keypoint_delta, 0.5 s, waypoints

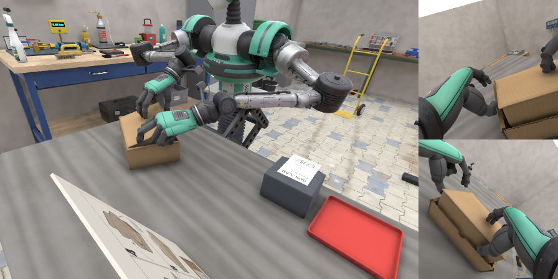R -165 308 699, -15 98 -13, -71 -20 -68, 65, tips 16 7 124, 24 87 125, 6 87 125, -10 40 60, -21 40 55. L -133 319 531, -51 86 9, 78 41 47, 47, tips 15 -18 120, 24 -80 126, 7 -81 125, -10 -40 66, -22 -39 60. Base. Camera 409, 3 49 87, 100 -7 0

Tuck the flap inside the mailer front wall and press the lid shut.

R499517485544483534541525546t499502500i500498500m500498500r500500503l500499502 L500511500514507506489495492t496516501i500500500m500501500r500500500l500500500 B500500500
